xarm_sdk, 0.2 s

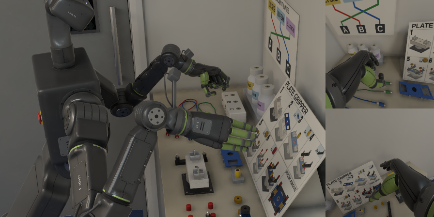R 370 -393 344, 67 52 -54, 63 -77 5, 96, tips 15 -12 123, 21 106 124, 4 106 125, -13 107 122, -28 104 102. L 546 117 171, 24 -50 -83, -96 -24 -13, 15, tips 17 -27 107, 17 -69 108, 6 -44 74, -10 -40 66, -21 -39 60. Base. Camera -58 -1398 967, 22 86 -46, 96 -28 -6
right.set_servo_cartesian([370.4, -393.3, 344.3, 174.9, -57.3, 43.8])
right.set_gripper_position(850)
right.move_thumb(14.9, -12.0, 123.1)
right.move_index(21.1, 105.6, 124.2)
right.move_middle(3.9, 106.3, 125.3)
right.move_ring(-12.5, 106.7, 121.6)
right.move_little(-28.2, 104.3, 102.2)
left.set_servo_cartesian([546.4, 117.5, 170.7, -170.8, -32.5, -80.7])
left.set_gripper_position(129)
left.move_thumb(17.2, -26.6, 106.7)
left.move_index(17.1, -68.5, 107.9)
left.move_middle(6.1, -43.8, 74.3)
left.move_ring(-10.3, -40.4, 66.0)
left.move_little(-21.4, -39.2, 59.8)
base.move(0.0, 0.0, 0.0)

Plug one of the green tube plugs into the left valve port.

right.set_servo_cartesian([370.2, -392.1, 344.9, 174.6, -57.2, 44.0])
left.set_servo_cartesian([529.6, 122.1, 111.7, -174.4, -26.2, -88.0])
left.set_gripper_position(146)
left.move_thumb(16.2, -21.5, 106.7)
left.move_index(17.1, -65.5, 107.9)
left.move_middle(6.1, -42.8, 74.3)
left.move_ring(-9.3, -40.4, 66.0)
left.move_little(-20.7, -38.6, 59.2)
base.move(0.1, 0.2, 0.0)
